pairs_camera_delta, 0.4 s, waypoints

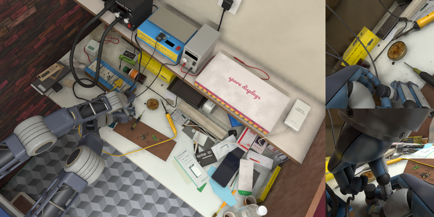R -160 -2 1350, 29 -47 84, 91 40 -9, 20, tips 13 24 104, 20 57 105, 6 56 105, -8 36 47. L -156 -18 1339, -11 42 90, -52 74 -41, 16, tips 13 -19 91, 14 -59 91, 5 -36 61, -9 -34 54. Camera 1248, 11 -42 -90

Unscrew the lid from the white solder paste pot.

R: position x=+0 y=+2 z=+3 rotation rx=-0.2 ry=-0.1 rz=+0.0 grip=-15 thumb thumb_x=-1 thumb_y=+22 thumb_z=-8 index index_x=-2 index_y=-11 index_z=-3 middle middle_x=-1 middle_y=-9 middle_z=-3 ring ring_x=+0 ring_y=+0 ring_z=+0 | L: position x=+4 y=+1 z=-2 rotation rx=-4.2 ry=+16.3 rz=+34.9 grip=+1 thumb thumb_x=+0 thumb_y=+0 thumb_z=+0 index index_x=+0 index_y=+1 index_z=+0 middle middle_x=+0 middle_y=+0 middle_z=+0 ring ring_x=+0 ring_y=+0 ring_z=+1
